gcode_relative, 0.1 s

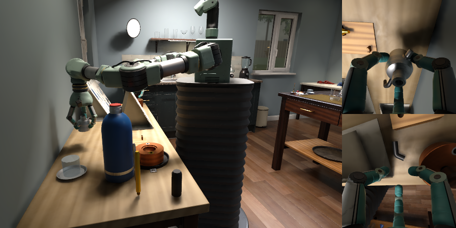R 554 -346 107, 0 22 -97, -35 -91 -21, 43, tips 0 -30 147, 25 15 147, -26 15 147. L 581 358 102, 0 0 -100, 59 81 0, 43, tips 0 30 146, 25 -15 146, -25 -15 146. Base. Camera 95 1175 391, 12 -96 -26, -99 -12 1

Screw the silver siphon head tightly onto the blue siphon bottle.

T1 G91 G1 X5.7 Y5.8 Z-1.6 A0.5 B0.2 C1.3 S43.7
T2 G91 G1 X0.5 Y0.3 Z-0.4 A0.0 B0.0 C0.0 S28.0
